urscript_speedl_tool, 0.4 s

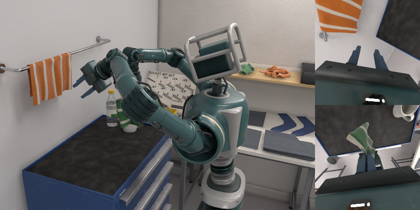R -110 530 1392, 0 100 0, 34 0 94, 3. L -285 407 1149, -71 65 26, 61 76 -22, 40. Base. Camera 973, 1 37 93, 100 -2 0

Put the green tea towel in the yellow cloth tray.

speedl(in_tool([0.000, 0.000, 0.000, 0.00, 0.00, 0.00]), a=5) # right
rq_move(255) # right
speedl(in_tool([0.000, 0.000, 0.000, 0.00, 0.00, 0.00]), a=5) # left
rq_move(162) # left
set_base([-0.017, -0.144, 0.101])
